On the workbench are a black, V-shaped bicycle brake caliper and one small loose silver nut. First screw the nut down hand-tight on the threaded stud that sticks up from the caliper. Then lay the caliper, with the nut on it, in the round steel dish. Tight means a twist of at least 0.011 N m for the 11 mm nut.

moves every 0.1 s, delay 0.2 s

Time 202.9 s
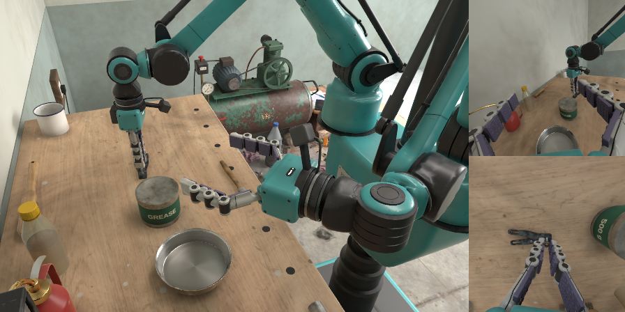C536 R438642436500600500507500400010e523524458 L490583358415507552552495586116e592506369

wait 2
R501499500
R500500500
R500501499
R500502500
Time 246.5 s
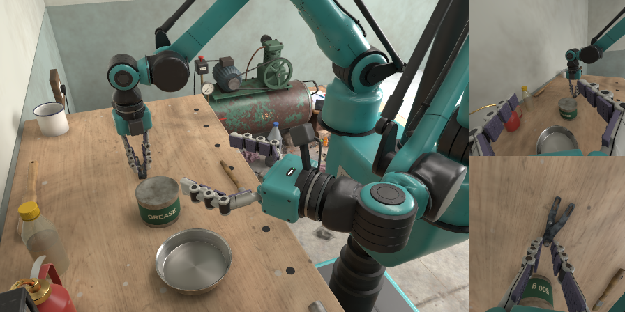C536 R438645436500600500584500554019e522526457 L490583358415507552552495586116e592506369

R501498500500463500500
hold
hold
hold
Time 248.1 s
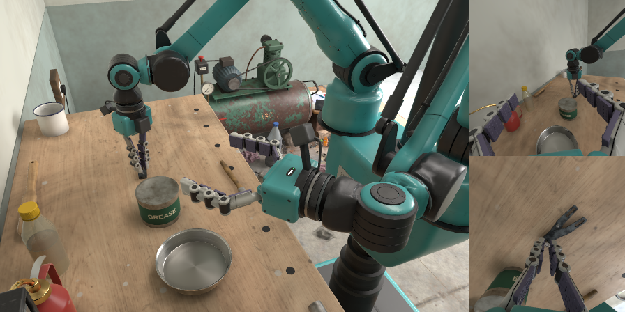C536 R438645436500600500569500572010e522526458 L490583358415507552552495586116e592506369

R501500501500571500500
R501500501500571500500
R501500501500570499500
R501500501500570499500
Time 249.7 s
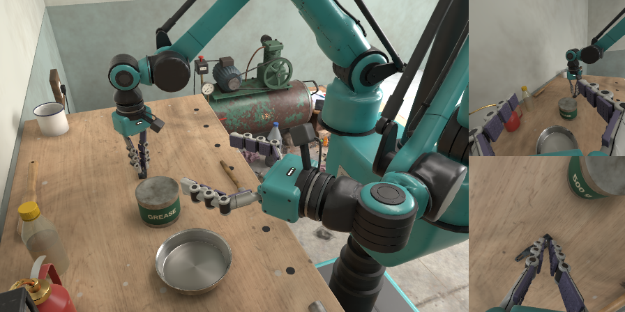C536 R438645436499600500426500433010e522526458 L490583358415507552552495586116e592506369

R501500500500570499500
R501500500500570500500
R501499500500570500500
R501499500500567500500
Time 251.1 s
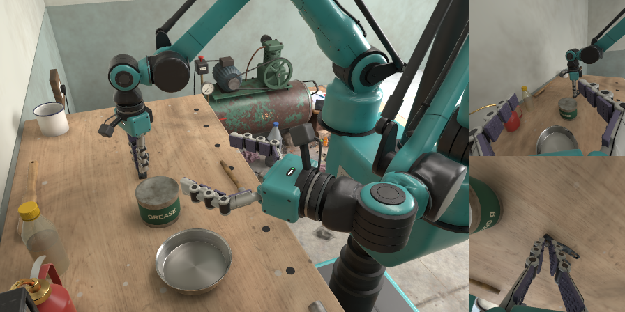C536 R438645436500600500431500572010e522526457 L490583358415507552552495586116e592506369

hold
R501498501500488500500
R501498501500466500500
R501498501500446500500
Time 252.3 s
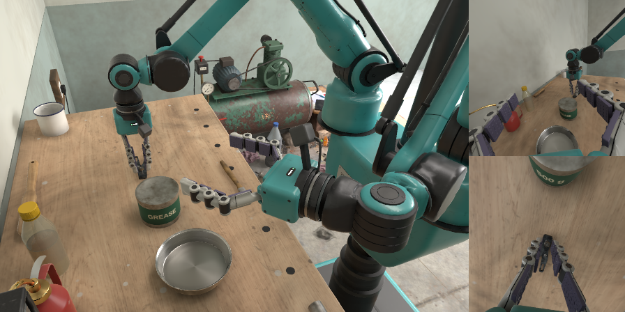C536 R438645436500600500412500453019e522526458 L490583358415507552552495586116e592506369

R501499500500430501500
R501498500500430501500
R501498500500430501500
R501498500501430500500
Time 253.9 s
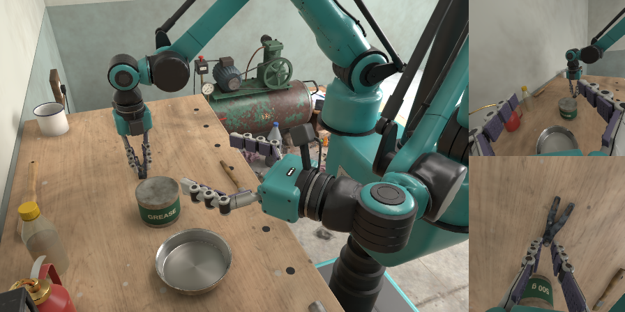C536 R438645436500600500584500553019e522526457 L490583358415507552552495586116e592506369

R501499500500463500500
hold
hold
hold
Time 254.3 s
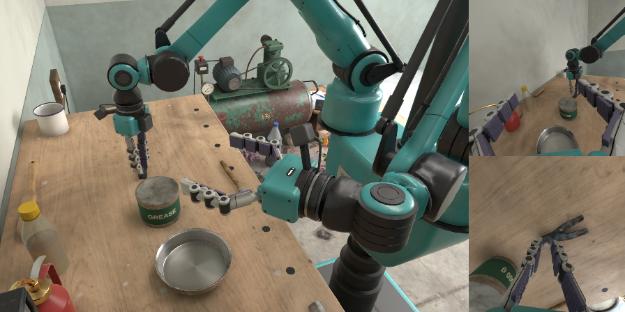C536 R438645436500600500532500595019e522526457 L490583358415507552552495586116e592506369

R501498501
R501498501499500501489
hold
hold
R501498500500500500500
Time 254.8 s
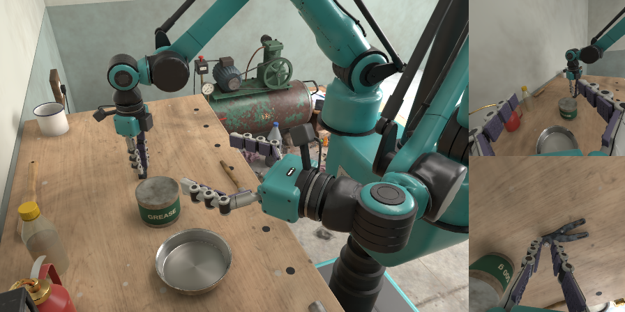C536 R438645436500600500528500596019e522526458 L490583358415507552552495586116e592506369

hold
hold
R501498500500504500497
R501499500500522500500
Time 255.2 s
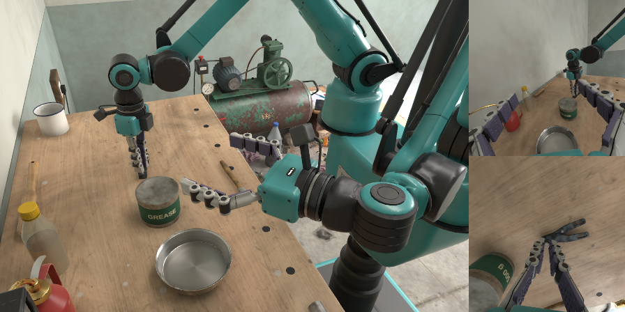C536 R438645436500600500527500596010e522526458 L490583358415507552552495586116e592506369

R501499500500544500500
R501500501500560500500
R501500501500567500500
R501500501500569500500
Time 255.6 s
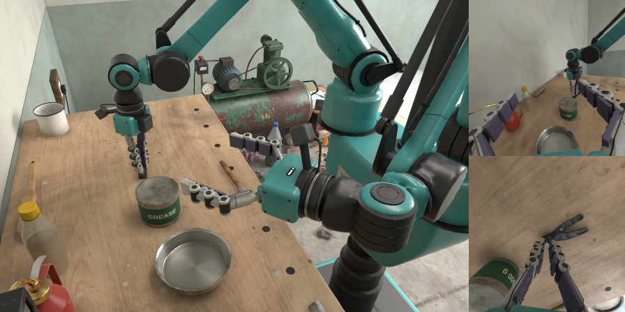C536 R438645436500600500547500589010e522526458 L490583358415507552552495586116e592506369

R501500501500570500500
R501500501500570500500
R501500501500570500500
R501500501499570500500
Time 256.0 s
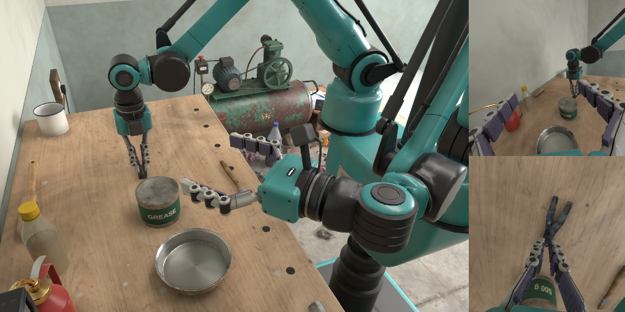C536 R438645436500600500595500531010e522526458 L490583358415507552552495586116e592506369

R501500501499571500500
R501500501499571499500
R501500500500571499500
R501500500500570499500
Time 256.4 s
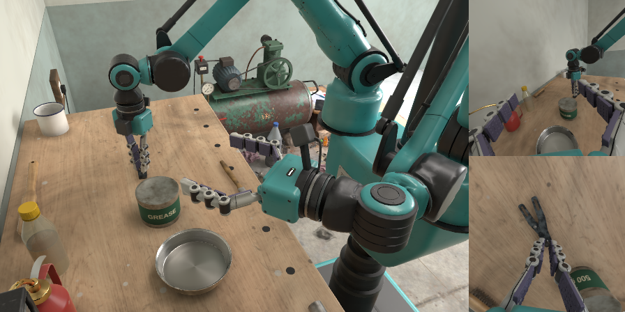C536 R438645436499600500588500452010e522526458 L490583358415507552552495586116e592506369

R501500500500570500500
R501500501500570500500
R501500501500570500500
R501500501500570500500
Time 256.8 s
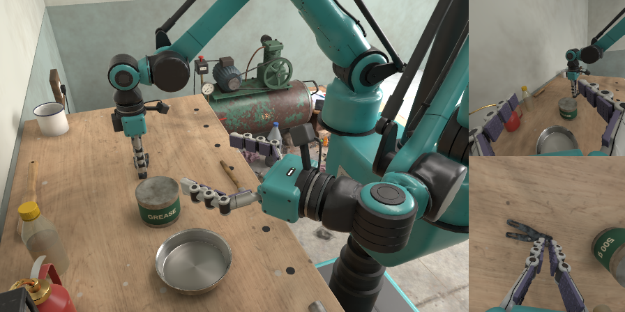C536 R438645436500600500526500404010e522526458 L490583358415507552552495586116e592506369

R501500501500570500500
R501500501499570500500
R501500501499570500500
R501500501499570500500
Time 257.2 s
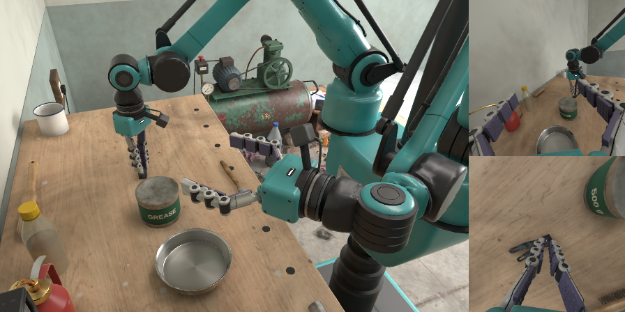C536 R438645436500600500449500414010e522526457 L490583358415507552552495586116e592506369

R501500501500571499500
R501500501500571499500
R501500501500570500500
R501499501500570500500
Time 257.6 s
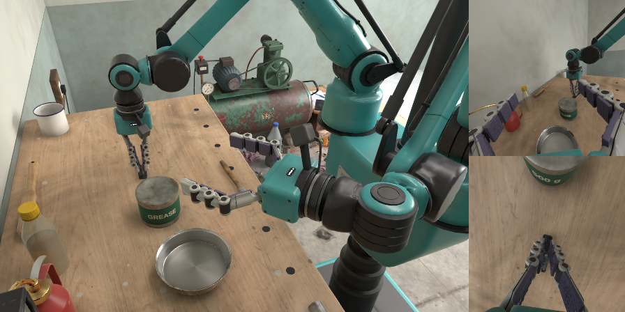C536 R438645436500600500403500477010e522526458 L490583358415507552552495586116e592506369

R501499501500566500500
R501499501500548500500
R501499501500527500500
hold
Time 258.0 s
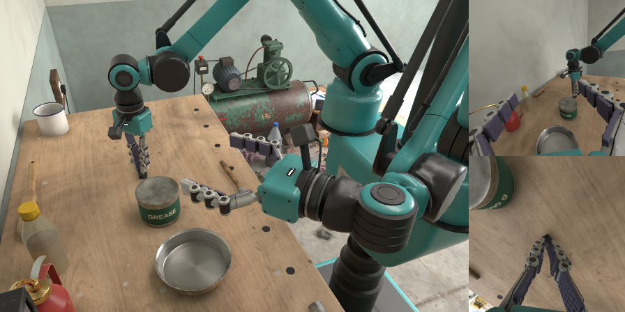C536 R438645436500600500416500554010e522526458 L490583358415507552552495586116e592506369

hold
hold
hold
R500499500500499500509
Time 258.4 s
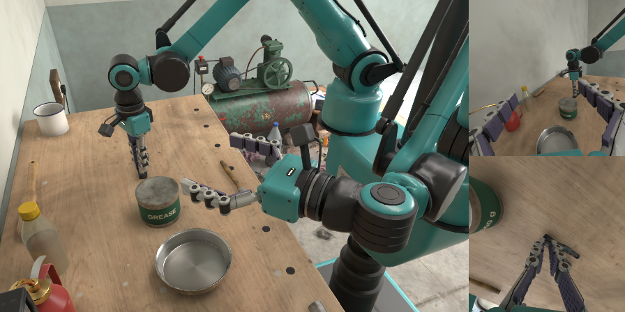C536 R438645436500600500431500572010e522526458 L490583358415507552552495586116e592506369

hold
hold
hold
R501498500500488500500
R501498500500467500500
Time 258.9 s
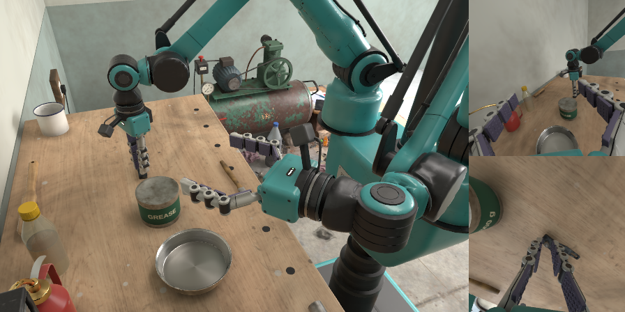C536 R438646436500600500430500572019e521526458 L490583358415507552552495586116e592506369

R501498501500447500500
R501498501500436500500
R501498501500432501500
R501498500500430501500
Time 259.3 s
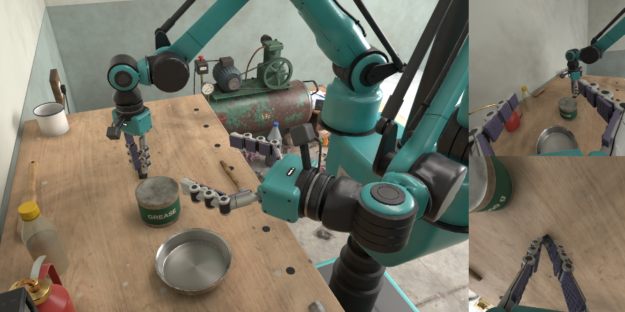C536 R438645436500600500408500540019e521526457 L490583358415507552552495586116e592506369

R501498500500430500500
R501498500500430500500
R501498500500430500500
R501499501500430500500
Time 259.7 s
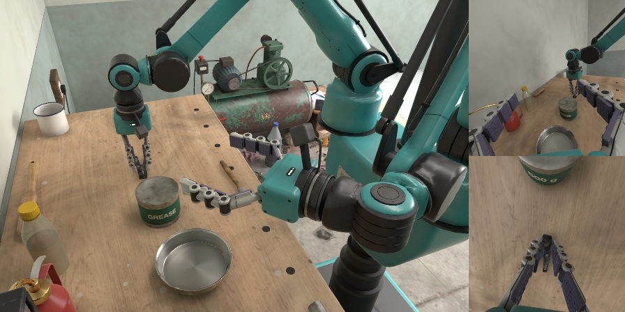C536 R438645436500600500407500463019e522526458 L490583358415507552552495586116e592506369

R501499501500430500500
R501498501500429500500
R501498500500429500500
R501498500500430500500
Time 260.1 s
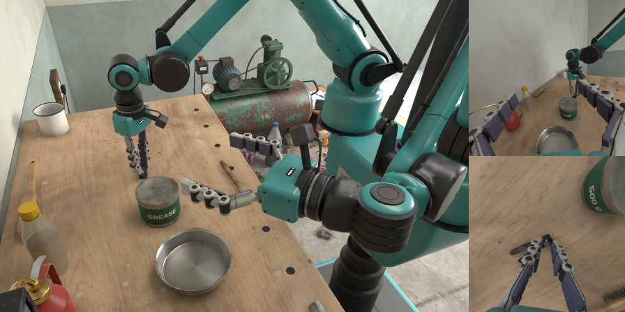C536 R438645436500600500463500407019e522526458 L490583358415507552552495586116e592506369

R501498500500430501500
R501498500500430501500
R501498501500430501500
R501498501500430500500
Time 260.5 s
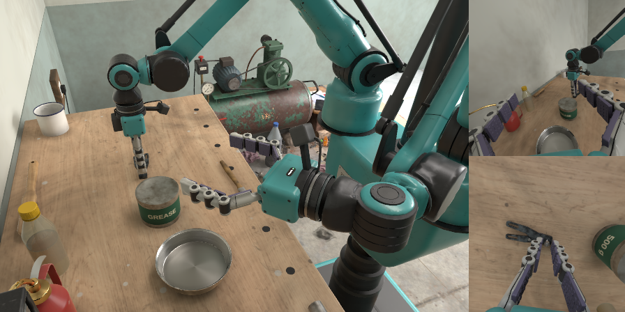C536 R438645436500600500541500409019e522526458 L490583358415507552552495586116e592506369

R501499501500430500500
R501499500500430500500
R501499500500430500500
R501498500500430501500
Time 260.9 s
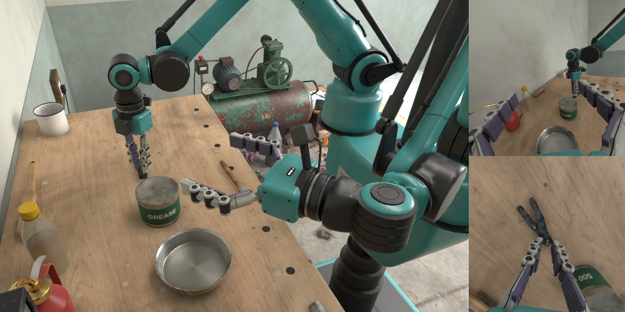C536 R438645436500600500594500466019e522526458 L490583358415507552552495586116e592506369

R501498500500429501500
R501498500500429501500
R501498501500430500500
R500498501500430500500
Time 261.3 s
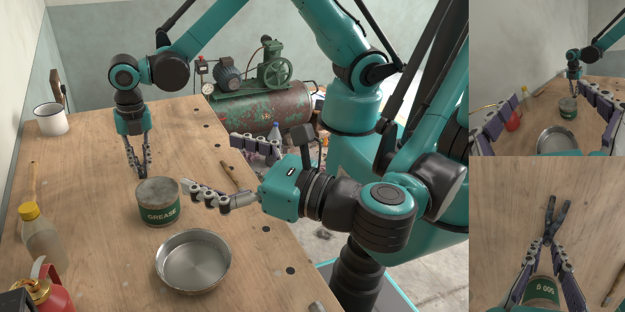C536 R438645436500600500589500545019e522526458 L490583358415507552552495586116e592506369

R500498501500442500500
R501498500500463500500
hold
hold
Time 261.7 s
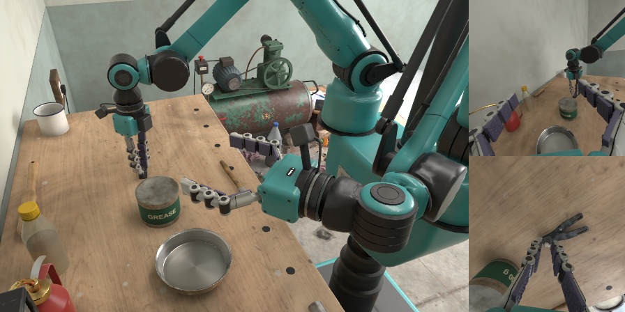C536 R438645436500600500536500593019e522526458 L490583358415507552552495586116e592506369

hold
hold
R500499501500500501489
hold
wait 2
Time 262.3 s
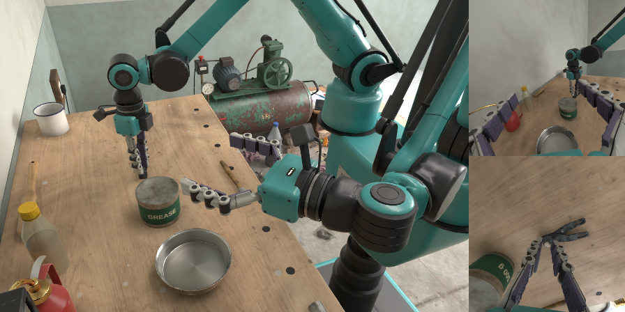C536 R438645436500600500527500596019e522526458 L490583358415507552552495586116e592506369

hold
hold
R501498500500504500497
R501499500500523500500
R501500500500544500500
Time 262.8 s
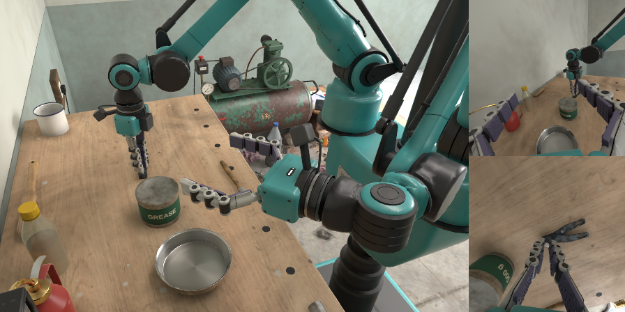C536 R438645436500600500527500596010e522526458 L490583358415507552552495586116e592506369

R501500500500560500500
R501500500500567499500
R501500500499569499500
R501500500499570500500
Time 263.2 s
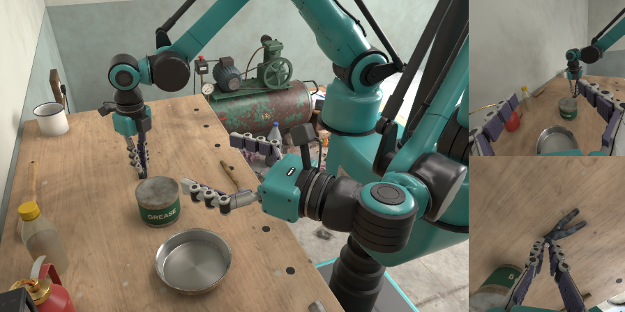C536 R438645436499600500562500579010e522526458 L490583358415507552552495586116e592506369

R501500500500570500500
R501500500500571500500
R501500500500571500500
R500500500500570500500
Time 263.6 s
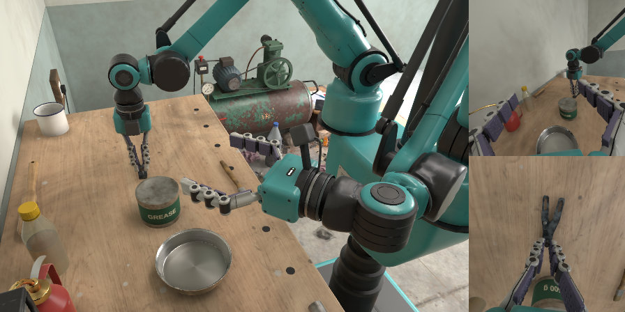C536 R438645437500600500599500511010e522526458 L490583358415507552552495586116e592506369

R500500500500570500500
R500500500499570500500
R500500500499571500500
R500500500499571500500
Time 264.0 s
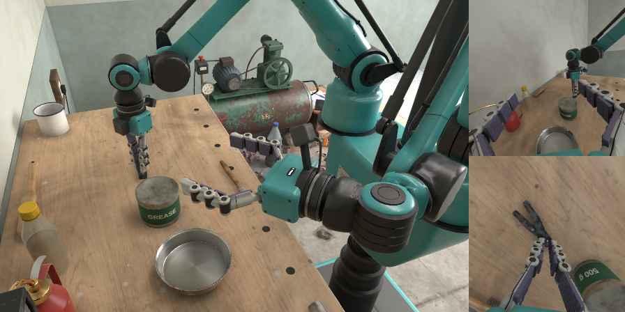C536 R438645436500600500577500436010e522526457 L490583358415507552552495586116e592506369

R500500500500570500500
R500500501500570500500
R500500501500570500500
R500500501500571500500
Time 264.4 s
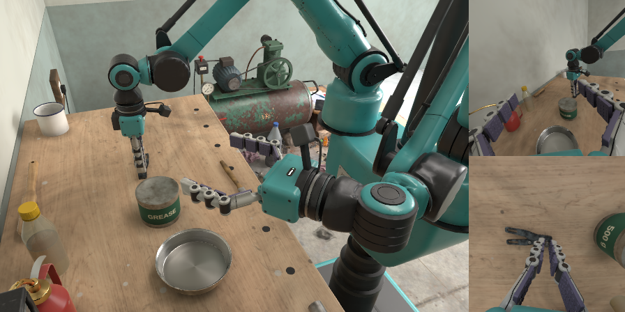C536 R438645436500600500507500400010e522526457 L490583358415507552552495586116e592506369

R501500501500571500500
R501500501500570500500
R501500501500570500500
R501500501500570500500
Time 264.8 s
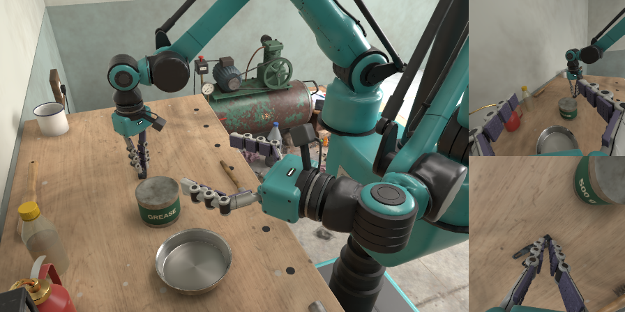C536 R438645436500600500433500426010e522526457 L490583358415507552552495586116e592506369

R501500501500571500500
R501500501500571500500
R501499501500570500500
R501499501500566500500
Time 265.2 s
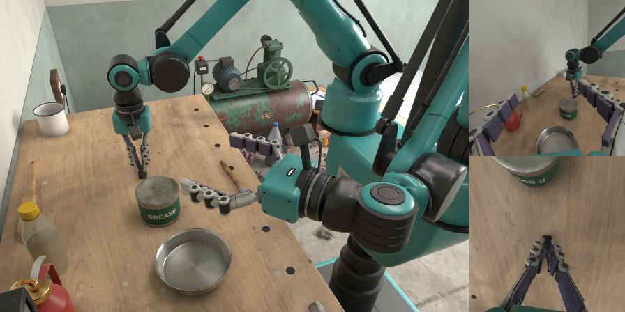C536 R438645436500600500400500497010e522526457 L490583358415507552552495586116e592506369

R501499501500548500500
hold
R501499501500510500500
hold
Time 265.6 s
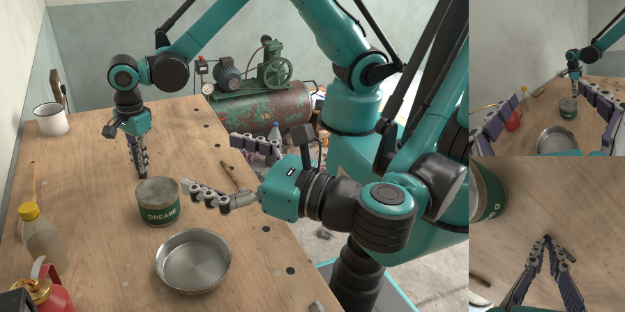C536 R438645436500600500424500565010e522526457 L490583358415507552552495586116e592506369

hold
hold
R501499501500500500509
hold
hold
